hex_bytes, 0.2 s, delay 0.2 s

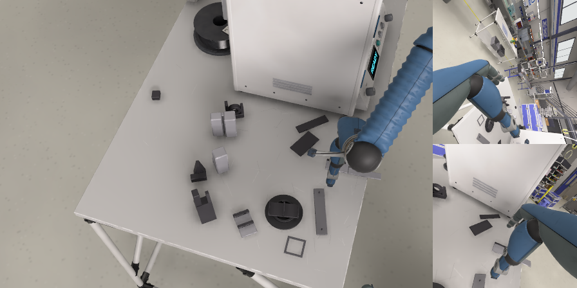R 253 1323 763, -11 99 6, 31 -3 95, 102, tips 26 -12 198, 27 162 199, 11 70 120, -19 64 106. L 137 1063 239, -30 -3 95, 88 -40 26, 154, tips 26 17 196, 37 -167 199, 7 -168 200, -22 -169 194. Camera 2386, -7 85 53, 100 9 0

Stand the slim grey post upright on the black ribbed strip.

A248687EB85191178485680185A80880078D7FF8008008008008008008008007FF800800800000800800800800800800800800800800800800
